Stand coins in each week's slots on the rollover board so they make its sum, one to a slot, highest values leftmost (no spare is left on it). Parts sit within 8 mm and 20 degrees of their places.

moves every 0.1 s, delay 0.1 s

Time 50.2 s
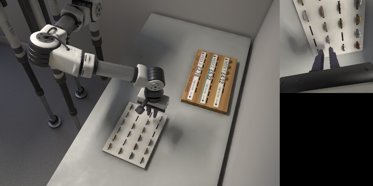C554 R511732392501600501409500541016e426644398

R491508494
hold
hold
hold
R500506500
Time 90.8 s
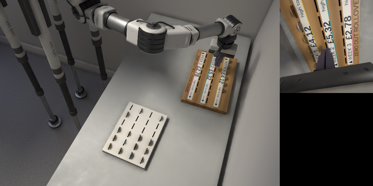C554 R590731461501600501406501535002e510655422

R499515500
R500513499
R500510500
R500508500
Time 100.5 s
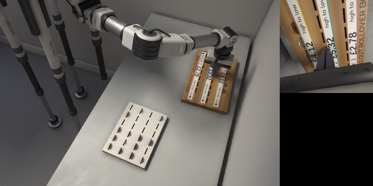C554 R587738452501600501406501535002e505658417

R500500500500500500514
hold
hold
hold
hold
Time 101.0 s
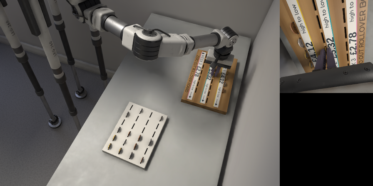C554 R587738452501600501406501535013e505658417

hold
R500499500
R500493499
R499485499
R493477495
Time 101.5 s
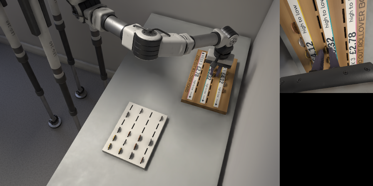C554 R587738452501600501406501535016e505657417

R485473489
R472473479500501500500
R460477471
R453483466
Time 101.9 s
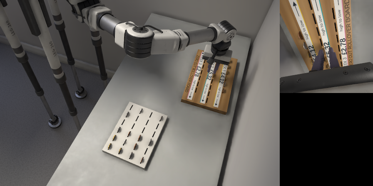C554 R579726446501600500407501536016e498651413

R451488464e448489474
R450492464501501501500e447493477
R449494463e444493480
R450496463500501500500
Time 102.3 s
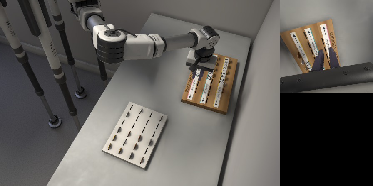C554 R558722432501600501407501536016e477645402

R450498463
R450500464500501501500
R449501463500501501500
R449502463
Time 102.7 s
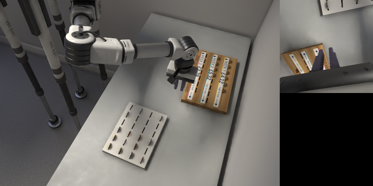C554 R538721417501600501407501538016e454642397

R449503463500501500500
R450504464
R450505464500501501500e449504507
R450506464
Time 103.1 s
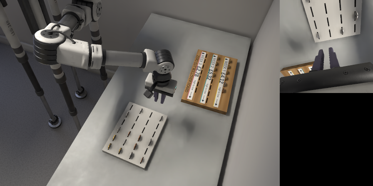C554 R519722404501600501408501538016e431642398

R450507464500501501500
R450509464
R450510465500501500500
R451512466
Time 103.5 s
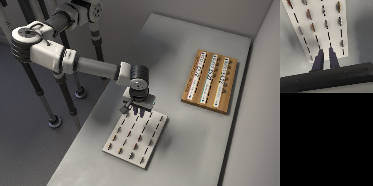C554 R499725389501600501408500540016e412644402

R454513467500501500500
R462514472500501501500
R470514478
R480513486
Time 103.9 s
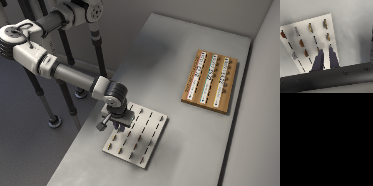C554 R479731375501600501409500541016e399647408

R487511491
R494506496
hold
hold
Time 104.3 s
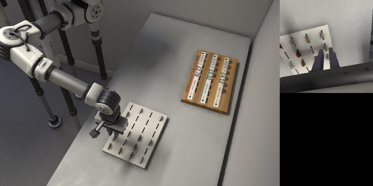C554 R474734371500600501409500541016e396649409

hold
R501505499
R502511499
R501513499
R500511500
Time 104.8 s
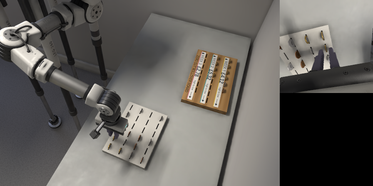C554 R474736371500600501409500541016e397650408

hold
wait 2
R500500500500500500484
hold
hold
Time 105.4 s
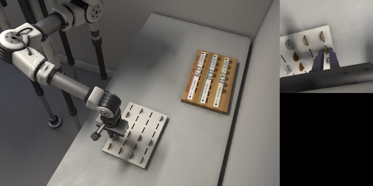C554 R474739371500600501409500541016e397652408

hold
hold
hold
R500499500
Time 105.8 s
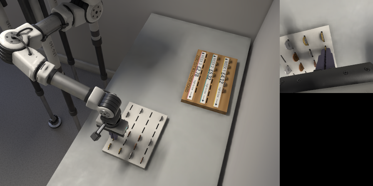C554 R474739371500600501409500541002e397652408

R500493500
R502486501e498496502
R508478505
R517474511
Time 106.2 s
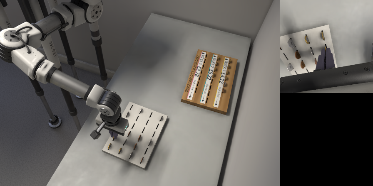C554 R475736371500600501409500541002e397651408

R530473519
R541476527
R549481532500499500500
R553486535
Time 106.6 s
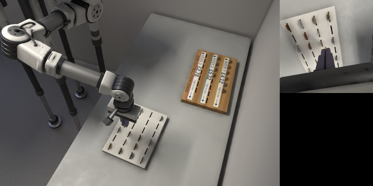C554 R488725380500600501409500541002e403645406

R554490536500499499500
R555493536500499499500
R555495536
R555497536500499500500
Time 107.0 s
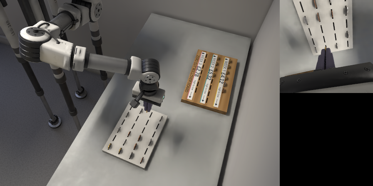C554 R510721395501600501408500539002e419641400

R554498537
R554499537500499500500e555505494
R555501536500499499500
R555503536
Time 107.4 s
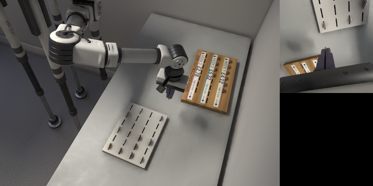C554 R533721410500600501408500538002e442641397

R555504536500499499500
R554504537
R554506536500499500500
R554508536
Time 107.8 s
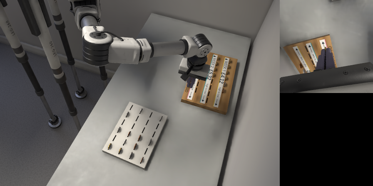C554 R555722425501600501407500537002e467644399

R551511534500499500500
R547512532500499499500
R539513526500499499500
R531513520500499499500
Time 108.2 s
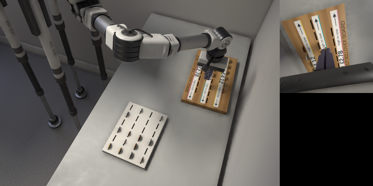C554 R576726438500600501407500536002e490649407

R521512513
R513510508
R505506504
hold
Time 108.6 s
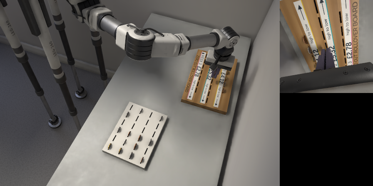C554 R584731443501600501406501535002e499653413

R500500500
hold
R500501499
R500506499
R499512499
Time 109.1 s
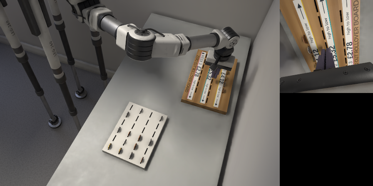C554 R584731443501600501406501535002e500654413

R500514500
R500512500
R500509500
R500508500
